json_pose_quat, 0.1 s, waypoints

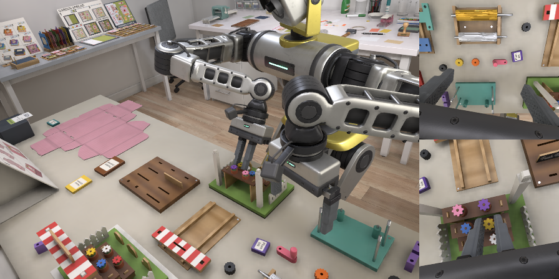R 304 59 88, 49 12 -86, 23 -97 0, 18. L 380 344 197, 0 0 -100, 0 -100 0, 110. Base. Camera 695 629 617, -40 -74 -54, -84 53 -12
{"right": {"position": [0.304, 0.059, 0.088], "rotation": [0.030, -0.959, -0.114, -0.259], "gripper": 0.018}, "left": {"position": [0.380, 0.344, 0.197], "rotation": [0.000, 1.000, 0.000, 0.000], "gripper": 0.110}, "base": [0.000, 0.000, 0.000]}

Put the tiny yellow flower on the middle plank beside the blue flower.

{"right": {"position": [0.303, 0.060, 0.083], "rotation": [0.029, -0.960, -0.110, -0.257], "gripper": 0.000}}
